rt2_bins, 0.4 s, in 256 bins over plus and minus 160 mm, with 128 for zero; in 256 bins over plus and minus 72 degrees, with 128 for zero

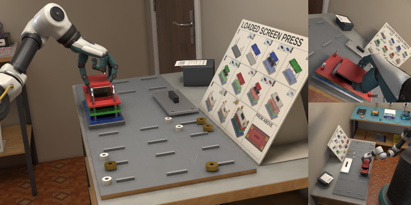R 396 -365 986, 3 -3 -100, 64 -77 5, 51, tips 15 14 124, 24 80 126, 6 80 125, -10 43 56, -22 42 51. Base. Camera -659 -1096 1327, 84 44 -32, 44 -89 -7

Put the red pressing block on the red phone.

0 129 128 117 130 127 128 158 128 128 128 128 128 128 128 128 128 128 128 128 128 128 128 128 128 128
